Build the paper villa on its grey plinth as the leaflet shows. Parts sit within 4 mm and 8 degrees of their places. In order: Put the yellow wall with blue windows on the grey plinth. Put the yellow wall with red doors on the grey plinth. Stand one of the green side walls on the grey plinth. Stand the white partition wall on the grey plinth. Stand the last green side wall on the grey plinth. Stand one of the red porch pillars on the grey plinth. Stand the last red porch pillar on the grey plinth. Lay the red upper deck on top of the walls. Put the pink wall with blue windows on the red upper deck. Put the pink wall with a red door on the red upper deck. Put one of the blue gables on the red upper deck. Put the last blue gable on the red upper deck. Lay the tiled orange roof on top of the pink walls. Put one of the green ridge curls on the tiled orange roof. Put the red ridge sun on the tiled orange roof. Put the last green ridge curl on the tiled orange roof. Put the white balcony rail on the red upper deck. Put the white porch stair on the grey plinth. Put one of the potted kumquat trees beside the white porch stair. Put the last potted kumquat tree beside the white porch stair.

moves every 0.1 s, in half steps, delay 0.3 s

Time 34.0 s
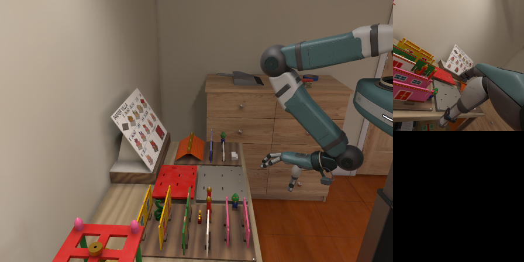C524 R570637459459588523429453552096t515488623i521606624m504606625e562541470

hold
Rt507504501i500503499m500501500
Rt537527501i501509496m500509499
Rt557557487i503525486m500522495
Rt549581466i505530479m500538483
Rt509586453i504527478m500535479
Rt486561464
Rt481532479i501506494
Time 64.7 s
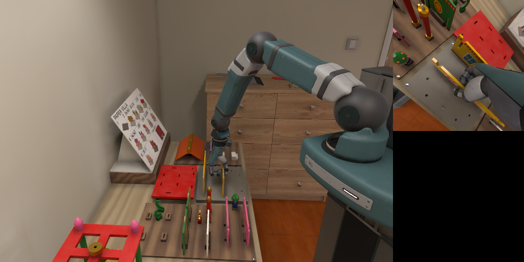C524 R534667512560580498420560504000t519553618i522563594m505566599e553532479

Rt499496502
Rt500498501
hold
Rt500499500
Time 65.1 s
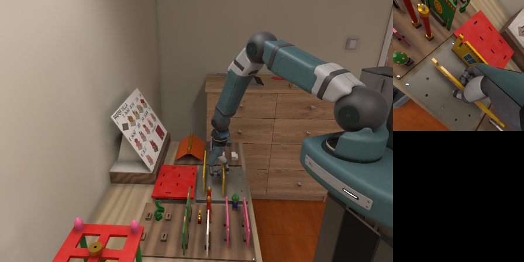C524 R534667512560580498420560504002t518548621i522563594m505566599e553532479

hold
Rt500499500
Rt500499500
R500498500t497495502
R496490500
R492478500t498496502
R494460498t499498501
R498444498
R496442496t500499501
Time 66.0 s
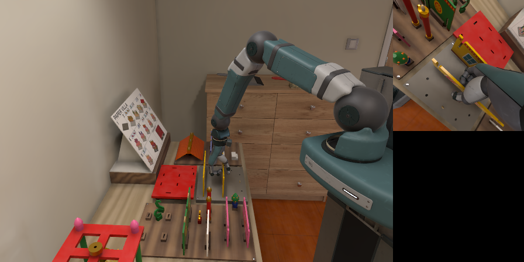C524 R533665512560580498420560504007t516542623i522563594m505566599e553530478

R492448488
R478458472
R463466453498502500500t500499500
R451472433
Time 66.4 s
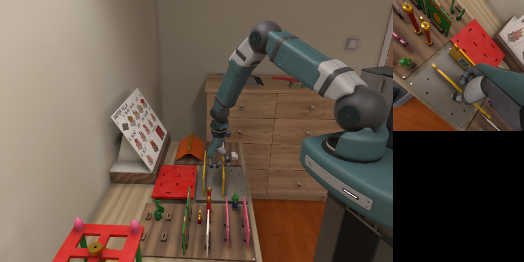C524 R532654511559580499420559504009t515540624i522563594m505566599e554521474

R443478419
R443484411500502500500
R445488409
R449490409
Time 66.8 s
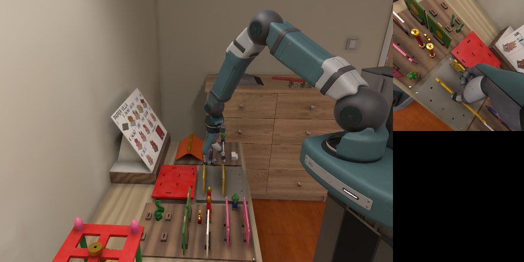C524 R523647500560580498420560504010t515540624i522563594m505566599e549515465

R451494407
R454498403498502498500
R456500401
R460500403
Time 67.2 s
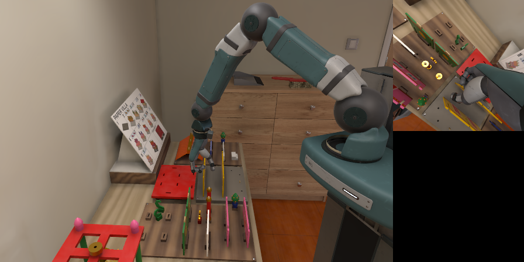C524 R511644480559580497420559504010t515539624i522563594m505566599e542511453

R464504401
R466508401
R470512402
R477518414
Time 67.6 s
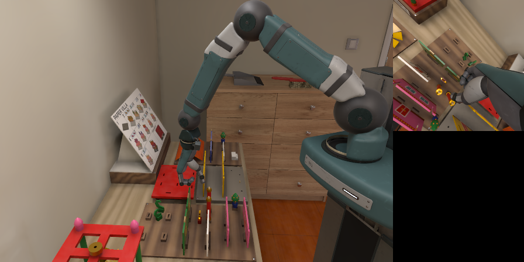C524 R502644458560580496420560505010t515539624i522563594m505566599e536510441

R483522430
R489522456
R494520478
R500512492
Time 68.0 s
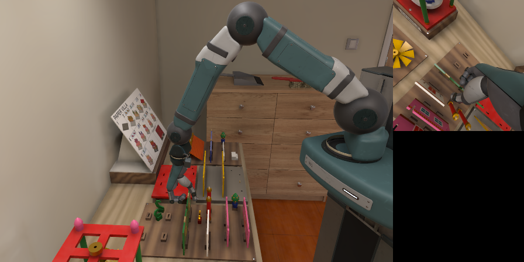C524 R496648436560580496420560505010t515539624i522563594m505566599e531513430

hold
hold
hold
R498514500
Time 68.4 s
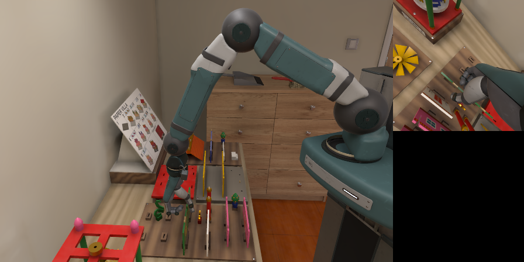C524 R495651433560580496420560505010t515539624i522563594m505566599e529515429

R498528500
R500542500500502500500
R500550500
R500552500
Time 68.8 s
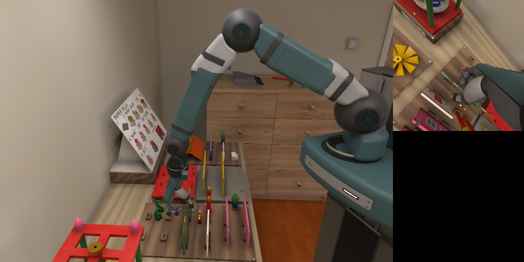C524 R495653433560580496420560505010t515539624i522563594m505566599e528517429

R500548500
R502532500500498500500
R506514500500494500500
R506502502500492502500
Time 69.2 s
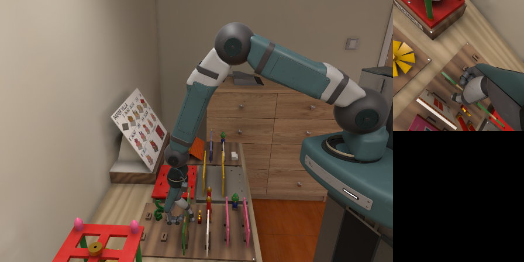C524 R495665433560580496421560505010t515539624i522563594m505566599e524526430

R504500502500494502500
R502500500
hold
hold
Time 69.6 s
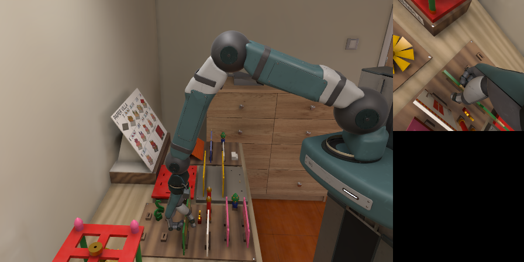C524 R496666434560580498420560502010t515539624i522563594m505566599e523527430

Rt503515494
Rt504519492
Rt503517492
Rt502510494
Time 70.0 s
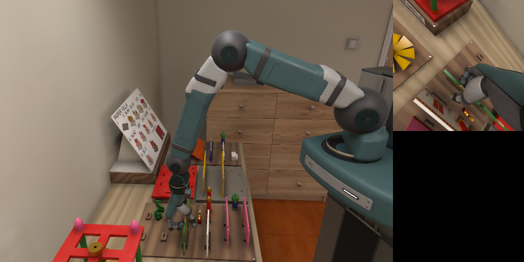C524 R496666434560580499420560502007t516543623i522563594m505566599e523527430

Rt501507495
Rt501507495
Rt501507495
Rt501508495
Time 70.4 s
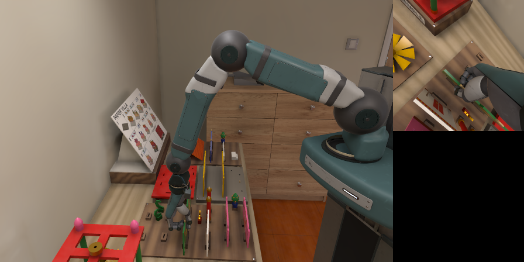C524 R496666434560580499420560502000t519557616i522564594m505567598e523527430

Rt501509495
Rt502509494
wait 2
R500490500
R500478500
R500470500
R498464502500498500500
R494448506500496500500
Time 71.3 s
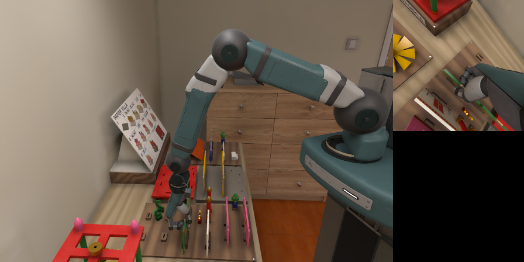C524 R496664434560580499420560502000t519557616i522564594m505567598e524525430

R488432514500490500500
R476426532500480500500
R465426551500472500500
R459434565500462500500
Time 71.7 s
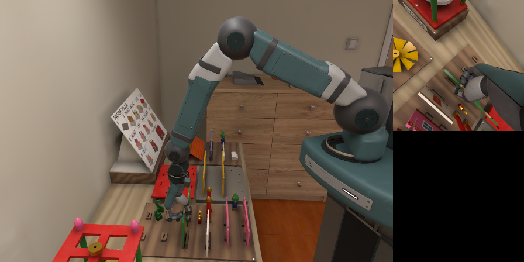C524 R495653435560580501420560499000t519557616i522564594m505567598e528516429

R463444575500456498500
R471454582500454500500
R481462588500452500500
R493468588500450500500
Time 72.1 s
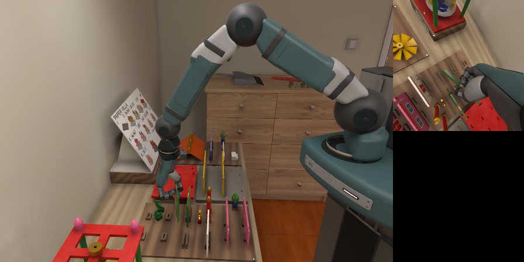C524 R487639449557580517423560477000t519557616i522564594m505567598e533512434

R503472586500450500500
R515476584500450500500
R529482582502452500500
R541488575502452502500
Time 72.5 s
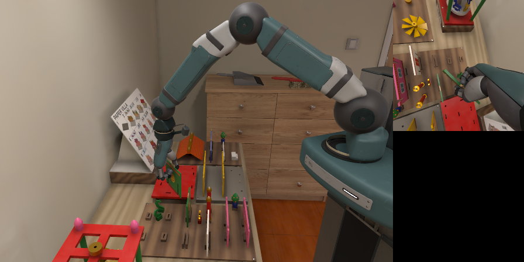C524 R485631469547580537436560451000t519557616i522564594m505567598e535511441

R549492569502450500500
R559496563500450500500
R571500555500450500500
R581506547502450500500
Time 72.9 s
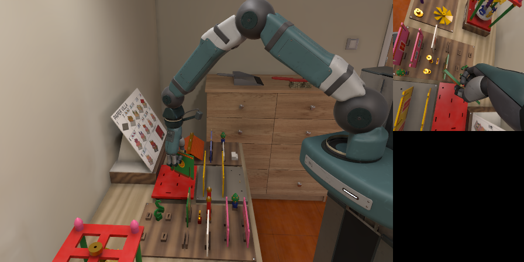C524 R492628486530580552458560432000t519557616i522564594m505567598e541508448

R585516537502452500500
R574526523500460500500
R560534513500468500500
R538532505500482500500
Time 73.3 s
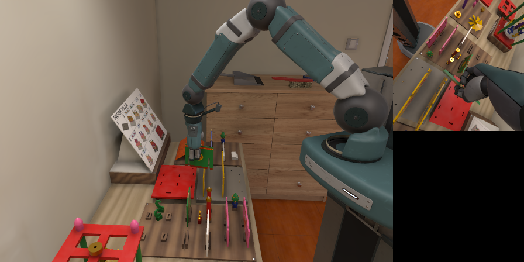C524 R508630497509579560485561422000t519558616i522564594m505567598e549504453

R518526502500492500500
R506514500
hold
R500500500
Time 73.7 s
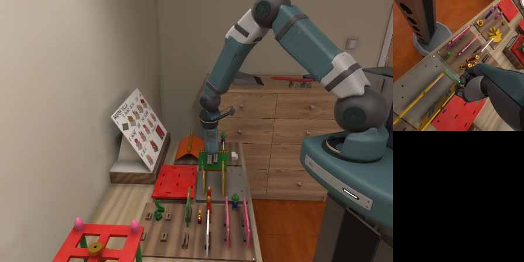C524 R517637499499579561498561421000t519558616i522564594m505567598e551504457

hold
R500502500
R500508500
R502516500502502502500
R502518500
R502516500
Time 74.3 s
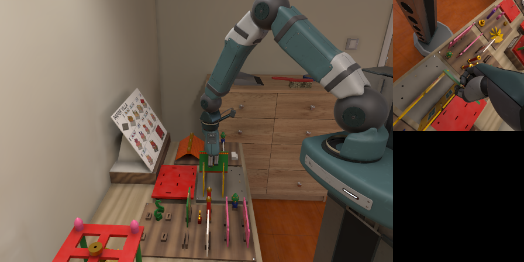C524 R517637499499579561498561421000t519558616i522564594m505567598e551505457

R500512500
R500510500
R500506500
hold
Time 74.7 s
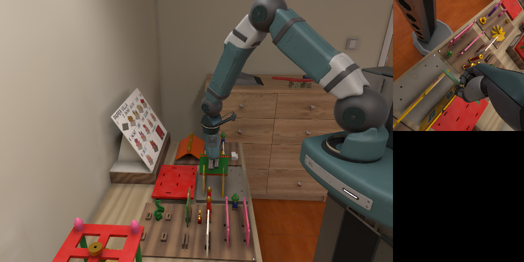C524 R517641499499578562497562422000t519558616i522564594m505567598e550507458

R500500500
hold
R500502500
R500512500
R500522500
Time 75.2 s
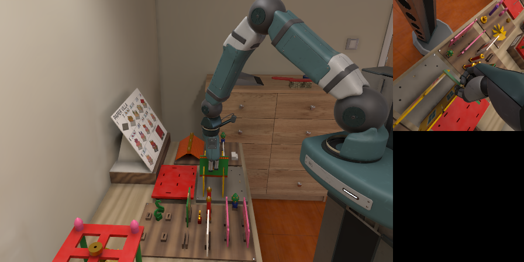C524 R517642499499578562497562422000t519558616i522564594m505567598e550508459

R500532500
R500536500
R500532500
R500526500502502502500
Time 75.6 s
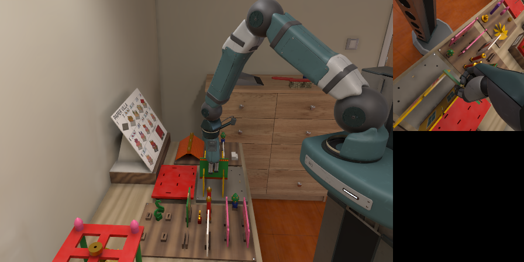C524 R517647499499578562497562422000t519558616i522564594m505567598e548511460

R500520498
R500516498500500500500
R500508500
hold
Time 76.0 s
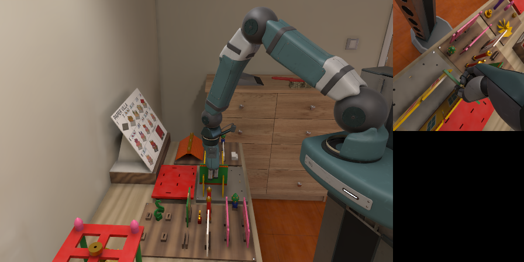C524 R517653499499578563496562422000t519558616i522564594m505567598e546515462

hold
R500510500
R500522500
R500530502t501506497
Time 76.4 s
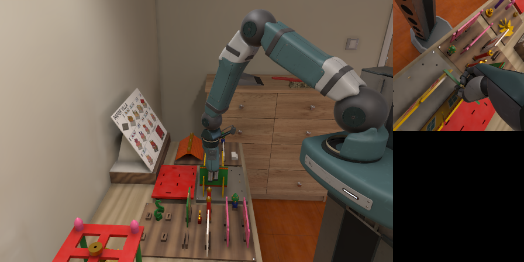C524 R517654499499578562496562422000t519558615i522564593m505567598e545516462

R500532502t501507496
R500530500
R500524502t501506496
R500512502
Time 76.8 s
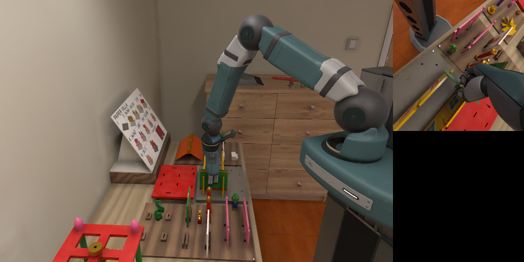C524 R517660499499578562496562422000t519558616i522564593m505567598e543521464

R500504502
R500502502500498500500
hold
R500500502
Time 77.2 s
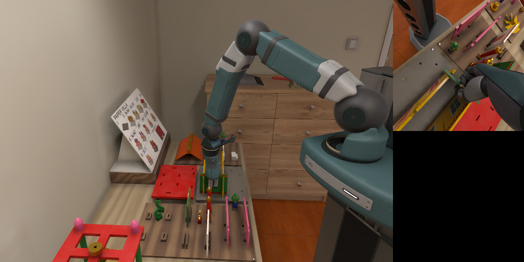C524 R517663499499578562496562422000t519557616i522564593m505567598e543523465

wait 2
R500504502t500501500
R500508502t501500500
R500508502
R500506502
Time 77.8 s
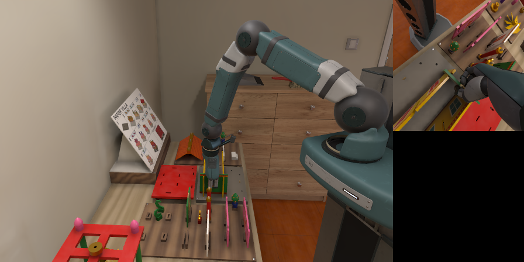C524 R517663499499578562497562422000t519557616i522564593m505567598e542523465

R500504502
hold
hold
Rt500496502
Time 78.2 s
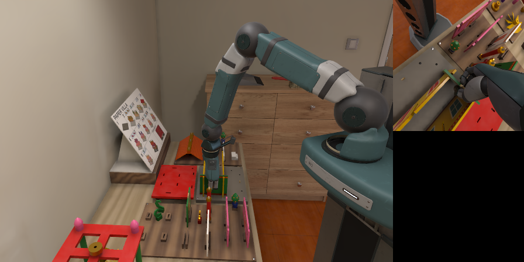C524 R517664499499578562497562422000t519556616i522564593m505566598e542525465

hold
Rt500496502
Rt500496502i500500499
Rt500496502i500500499
Rt500496502i500500501
Rt500496502i500500501
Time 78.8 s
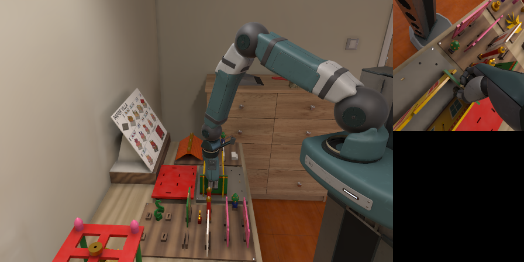C524 R517664499499578562497562422000t519552618i522564594m505566598e542525465

Rt500496502
Rt501496502
Rt501496502
Rt501496502
Rt501496501
Rt502491502
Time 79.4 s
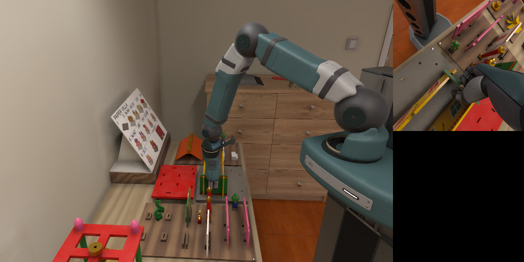C524 R517664499499578562497562422006t520544623i522564593m505566598e542525465

R500492498
R500482494
R502464494t500498501
R502450494t497501500
R502444494500502500500t495503500
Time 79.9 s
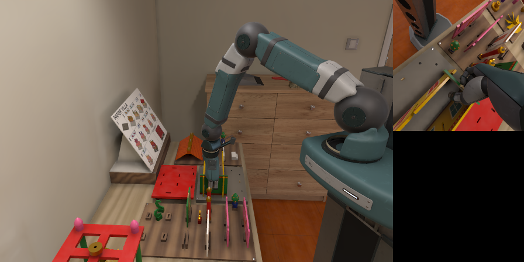C524 R517663498498578562497562422015t522535625i522564594m505566599e542523464

R500448492500504500500t495504499
R494460480498514500500t496503499
R487470462498526500500t498502499
R483476446498536500500t499502500
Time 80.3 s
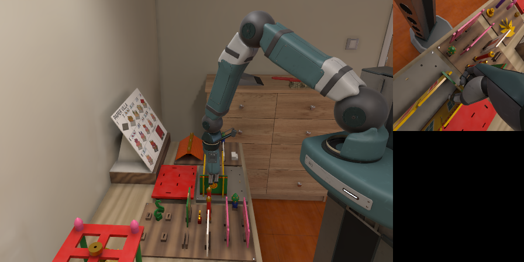C524 R518653497499578563496562422014t518536625i522564594m505566599e546514461

R483482434498542500500
R483488428498546500500
R483492428498548500500
R485494428498550500500
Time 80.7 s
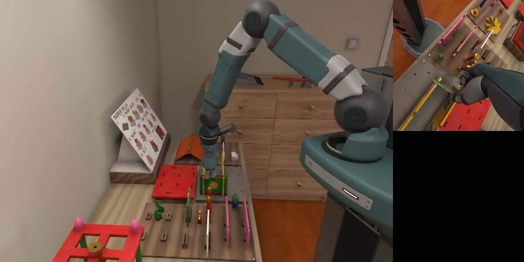C524 R515646486514579560476561425010t516539625i522564594m505566599e545509453

R489496430498552500500t500499500
R491498430498552498500
R493500430498550498500
R495504430498552498500
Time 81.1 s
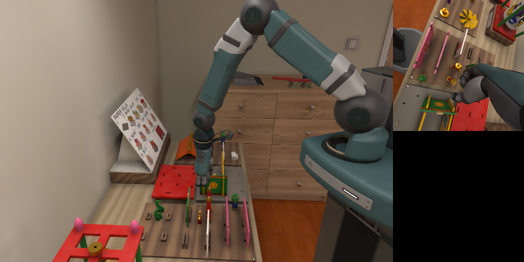C524 R513645470535580549449560438010t516540625i522564594m505566599e541506445

R497506432498554500500
R499508434498552500500t500501500
R501510436498552498500
R503514436498552498500
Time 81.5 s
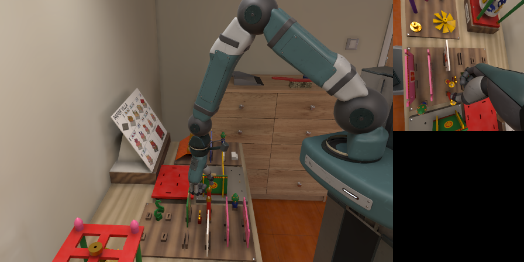C524 R512645456550580533432560457011t516539625i522564594m505566599e539506438

R505518440500552500500
R507522448500546500500
R507526458500536500500
R504526474500522500500
